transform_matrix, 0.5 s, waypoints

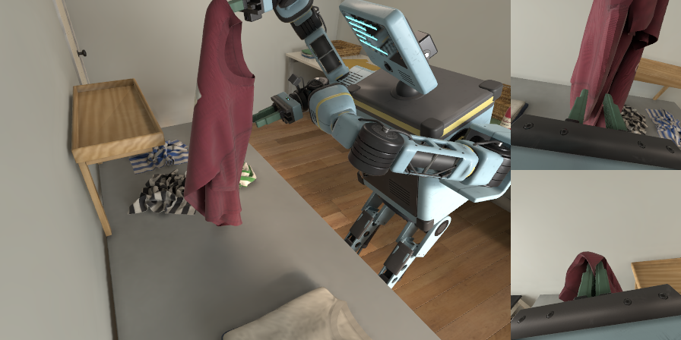R 594 -183 1520, 97 17 -20, 17 -99 0, 3. L 501 -157 1231, 95 -9 -29, -9 -100 1, 28. Base. Camera 870 584 1611, -36 -75 -56, -90 44 0
right matrix: 0.194 0.168 0.966 0.594 0.030 -0.986 0.165 -0.183 0.980 -0.003 -0.197 1.520; gripper: 0.003
left matrix: 0.290 -0.090 0.953 0.501 -0.017 -0.996 -0.088 -0.157 0.957 0.010 -0.291 1.231; gripper: 0.028
base: 0.000 0.000 0.000

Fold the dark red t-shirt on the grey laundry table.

right matrix: 0.192 0.167 0.967 0.593 0.030 -0.986 0.164 -0.183 0.981 -0.003 -0.194 1.521; gripper: 0.001
left matrix: 0.293 -0.090 0.952 0.526 -0.018 -0.996 -0.089 -0.159 0.956 0.009 -0.293 1.222
